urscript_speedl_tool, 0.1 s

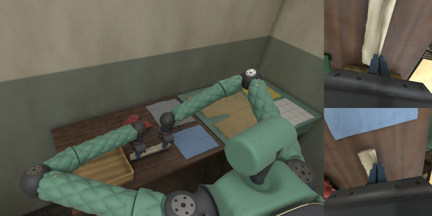R 91 1027 940, 0 100 1, 49 1 -87, 2. L -64 1027 856, 0 100 0, 48 0 -88, 5. Camera 1073, 5 62 79, 100 -7 0

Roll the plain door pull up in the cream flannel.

speedl(in_tool([0.001, 0.036, -0.026, 0.00, 0.00, 0.00]), a=5) # right
rq_move(250) # right
speedl(in_tool([-0.005, 0.044, -0.023, 0.00, 0.00, 0.00]), a=5) # left
rq_move(249) # left
